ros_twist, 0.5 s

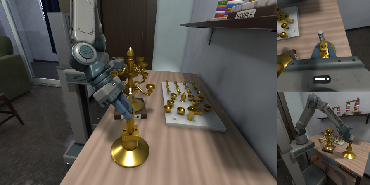R 372 -522 176, 64 -9 -76, -12 -99 1, 26. Base. Camera 439 -885 439, -9 89 -45, 99 12 3

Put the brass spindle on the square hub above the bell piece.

twist: {linear: {x: 0.001, y: -0.001, z: -0.002}, angular: {x: 0.01, y: 0.01, z: 0.00}}
gripper: {position: 0.039}
cmd_vel: {linear: {x: 0.000, y: 0.000}, angular: {z: 0.000}}
